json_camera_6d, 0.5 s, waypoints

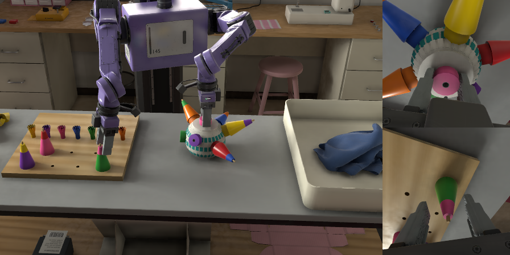R -283 60 1476, -19 87 45, 43 49 -76, 56. L 50 -27 1561, -1 85 53, 8 53 -84, 40. Base. Camera 940, 0 -85 -53
{"right": {"position": [-0.283, 0.060, 1.476], "rotation": [0.885, -0.049, 0.463, 0.426, 0.489, -0.762], "gripper": 0.056}, "left": {"position": [0.050, -0.027, 1.561], "rotation": [0.997, -0.034, 0.070, 0.077, 0.531, -0.844], "gripper": 0.040}, "base": [0.000, 0.000, 0.000]}

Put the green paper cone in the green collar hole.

{"right": {"position": [-0.292, 0.105, 1.499], "rotation": [0.885, -0.049, 0.463, 0.426, 0.488, -0.762], "gripper": 0.056}, "left": {"position": [0.050, -0.023, 1.563], "rotation": [0.997, -0.033, 0.068, 0.075, 0.532, -0.844], "gripper": 0.032}, "base": [0.000, 0.000, 0.000]}
